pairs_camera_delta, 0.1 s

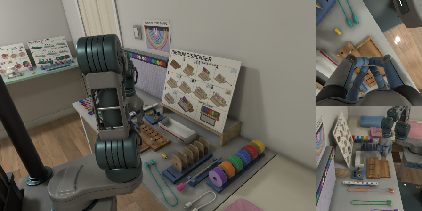R -105 94 910, 9 88 46, -70 -27 66, 7, tips 0 -13 157, 13 0 157, 0 13 157, -13 0 157. Base. Camera 605, -9 -88 -46

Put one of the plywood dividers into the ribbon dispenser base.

position x=-11 y=-28 z=+59 rotation rx=-0.8 ry=-12.0 rz=-6.1 grip=-7 thumb thumb_x=+0 thumb_y=+6 thumb_z=-3 index index_x=-11 index_y=+0 index_z=-6 middle middle_x=+0 middle_y=-11 middle_z=-6 ring ring_x=+12 ring_y=+0 ring_z=-6 | base forward=+0 left=+0 turn_left=+0.0
